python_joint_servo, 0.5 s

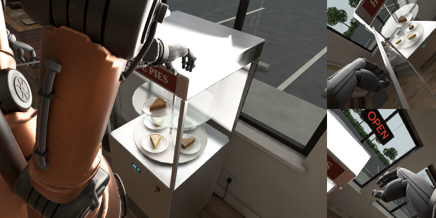R joints -18 5 18 137 72 -51 -62, 435 -69 763, 46 -6 -89, 88 -10 46, 16, tips 13 25 105, 18 53 105, 4 54 105, -11 54 102. L joints 57 33 -31 81 -123 -58 67, 231 668 548, -7 0 -100, -100 -1 7, 10, tips 13 -28 104, 18 -51 105, 4 -51 105, -11 -51 102. Torso joints 583. Camera -24 -434 1077, 58 53 -62, 71 -70 6
right.servo_j([-0.307, 0.095, 0.322, 2.390, 1.252, -0.889, -1.077])
right.gripper.move(0.016)
right.move_thumb(0.013, 0.025, 0.105)
right.move_index(0.018, 0.053, 0.105)
right.move_middle(0.004, 0.054, 0.105)
right.move_ring(-0.011, 0.054, 0.102)
left.servo_j([0.989, 0.580, -0.547, 1.408, -2.140, -1.008, 1.168])
left.gripper.move(0.010)
left.move_thumb(0.013, -0.028, 0.104)
left.move_index(0.018, -0.051, 0.105)
left.move_middle(0.004, -0.051, 0.105)
left.move_ring(-0.011, -0.051, 0.102)
torso.move(0.583)

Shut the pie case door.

right.servo_j([-0.306, 0.092, 0.321, 2.392, 1.251, -0.887, -1.076])
left.servo_j([0.956, 0.500, -0.549, 1.566, -2.138, -0.951, 1.089])
left.move_index(0.018, -0.050, 0.105)
